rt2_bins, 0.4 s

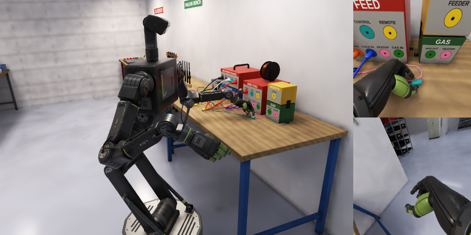R 458 -356 1021, 42 67 -61, 84 -55 -1, 19, tips 14 23 124, 15 71 125, 6 44 74, -10 40 66, -22 39 59. L 465 585 829, 52 -29 -80, -50 -87 -1, 13, tips 15 -27 125, 15 -66 125, 6 -44 75, -10 -40 66, -21 -39 60. Base. Camera 623 -1182 1457, -36 87 -34, 93 36 -5

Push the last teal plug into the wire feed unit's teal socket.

0 128 128 128 128 128 128 204 128 128 128 128 128 128 128 128 128 128 128 128 128 128 128 128 128 120 128 128 128 220 128 128 128 128 128 128 128 128 128 128 128 128 128 128 128 128 128 128
